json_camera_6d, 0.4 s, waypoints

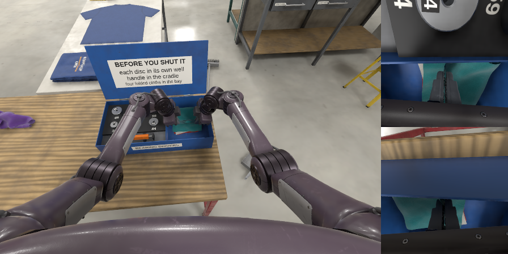R 32 -29 850, -29 40 87, 9 92 -39, 2. L -66 -27 848, 26 36 90, -9 -91 40, 2. Base. Head 0 56. Camera 748, 0 -55 -83
{"right": {"position": [0.032, -0.029, 0.850], "rotation": [0.953, 0.039, 0.301, 0.087, 0.916, -0.392], "gripper": 0.002}, "left": {"position": [-0.066, -0.027, 0.848], "rotation": [-0.962, 0.183, 0.202, -0.091, -0.914, 0.395], "gripper": 0.002}, "base": [0.000, 0.000, 0.000], "head": [-0.001, 0.979]}

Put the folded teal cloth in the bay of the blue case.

{"right": {"position": [0.033, -0.020, 0.850], "rotation": [0.953, 0.047, 0.300, 0.087, 0.905, -0.417], "gripper": 0.000}, "left": {"position": [-0.065, -0.017, 0.848], "rotation": [-0.962, 0.185, 0.199, -0.089, -0.906, 0.413], "gripper": 0.000}, "base": [0.000, 0.000, 0.000], "head": [-0.001, 0.979]}
